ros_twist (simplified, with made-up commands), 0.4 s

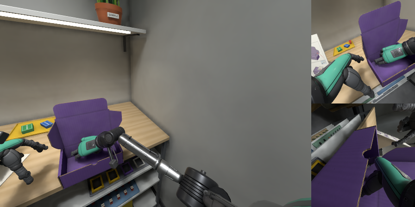R 648 39 19, 63 4 -78, -2 100 3, 83, tips 14 0 125, 22 98 125, 6 96 126, -10 41 60, -21 40 54. L 550 176 133, 8 -36 -93, -100 -2 -9, 96, tips 15 12 123, 26 -104 125, 6 -106 126, -10 -40 66, -21 -39 60. Base. Head -26 17. Camera 152 -41 490, 81 -42 -42, -43 -90 6

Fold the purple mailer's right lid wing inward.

right_twist: {linear: {x: -0.082, y: -0.086, z: 0.168}, angular: {x: -0.12, y: 0.86, z: 0.22}}
right_gripper: {position: 0.088}
right_thumb: {thumb_x: -0.001, thumb_y: -0.006, thumb_z: -0.002}
right_index: {index_x: 0.000, index_y: 0.000, index_z: 0.000}
right_middle: {middle_x: 0.000, middle_y: 0.003, middle_z: -0.002}
right_ring: {ring_x: 0.000, ring_y: -0.003, ring_z: 0.013}
right_little: {little_x: 0.001, little_y: -0.004, little_z: 0.008}
left_twist: {linear: {x: -0.091, y: 0.030, z: -0.008}, angular: {x: 0.46, y: -0.09, z: -0.80}}
left_gripper: {position: 0.096}
left_thumb: {thumb_x: 0.000, thumb_y: 0.000, thumb_z: 0.000}
left_index: {index_x: -0.004, index_y: -0.002, index_z: -0.001}
left_middle: {middle_x: 0.000, middle_y: 0.000, middle_z: 0.000}
left_ring: {ring_x: 0.000, ring_y: 0.000, ring_z: 0.000}
left_little: {little_x: 0.000, little_y: 0.000, little_z: 0.000}
cmd_vel: {linear: {x: 0.000, y: 0.000}, angular: {z: 0.000}}
head: {pan: 0.00, tilt: 0.00}
